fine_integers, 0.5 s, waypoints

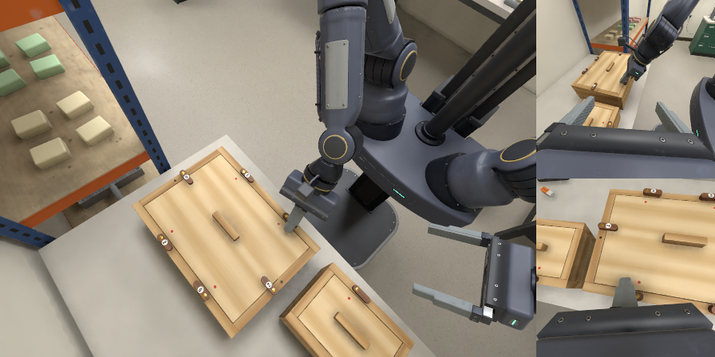R 499 -61 129, 53 14 -84, 27 -96 0, 0. L 408 146 280, 30 -81 -51, -95 -28 -11, 110. Camera 692 3 704, -36 -29 -89, -75 66 9
49876,-6052,12854,-29149,-3948,-8657,0,40842,14559,28016,18415,-14635,11478,11000

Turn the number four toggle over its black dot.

47087,-7181,18633,-29173,-4216,-8458,4000,40844,14529,28019,18412,-14645,11486,11000
